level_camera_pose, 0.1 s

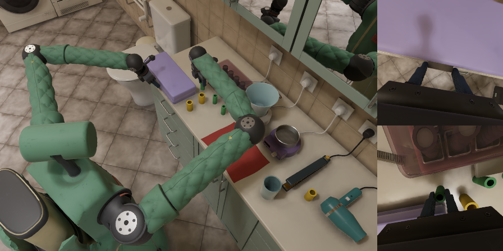R 40 1106 1074, 12 99 8, 54 0 -84, 23. L -227 1127 1109, 36 90 23, 53 0 -85, 60. Base. Camera 1990, -3 81 58, 100 3 0
R510777519512599508554500416023 L443782527536590523553500415060 B500500500

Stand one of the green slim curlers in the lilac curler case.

R508769512512599507554500416013 L443783527536591523553500415050
